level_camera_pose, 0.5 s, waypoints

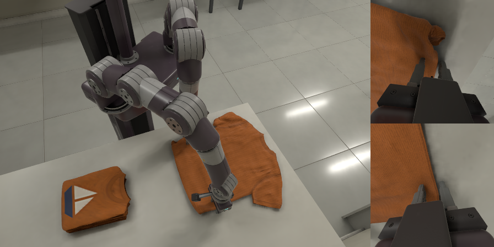R 123 917 267, 1 100 0, 33 0 -94, 34. L 11 917 570, 0 100 0, -35 0 94, 34. Base. Camera 1732, 0 82 58, 100 0 0
R531729317501600500533500406034 L503729392500600500465500594034 B500500500

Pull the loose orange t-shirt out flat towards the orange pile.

R530730318501600499533499406019 L503730392500600500465500594020
